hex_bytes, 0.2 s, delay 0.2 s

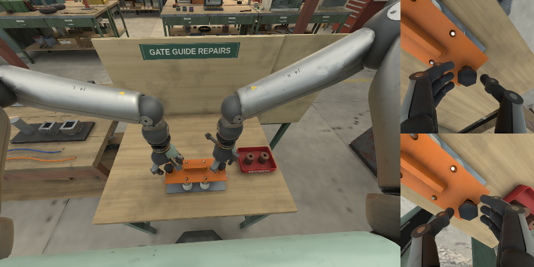R 88 554 290, 0 100 0, 68 0 73, 51, tips 0 -35 145, 23 33 146, 0 33 147, -23 33 147. L -133 554 278, -1 100 1, -76 -1 -65, 50, tips 0 35 145, 23 -33 146, 0 -34 147, -23 -33 147. Base. Camera 1523, 0 77 64, 100 0 0

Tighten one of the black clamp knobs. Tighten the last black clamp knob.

8008008008008008009DF8008008008007ED8028007EB8018007F27FF8078097FB8008008009CA800800800800800800800800800800800800800800800
